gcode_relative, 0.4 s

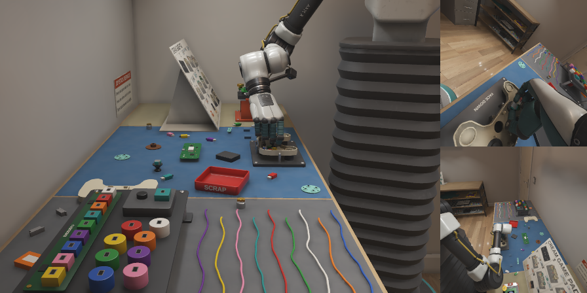R 328 -280 34, -4 5 -100, 83 56 0, 10, tips 17 29 107, 18 63 108, 7 44 69, -10 41 61, -22 40 55. Base. Camera 1354 -30 372, -89 -35 -31, -36 93 0

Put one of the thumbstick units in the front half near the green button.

G91 G1 X0.0 Y0.0 Z0.0 A0.0 B0.0 C0.0 S10.8
M100 (thumb) 0.1 -3.1 0.9
M100 (index) 0.0 5.0 1.2
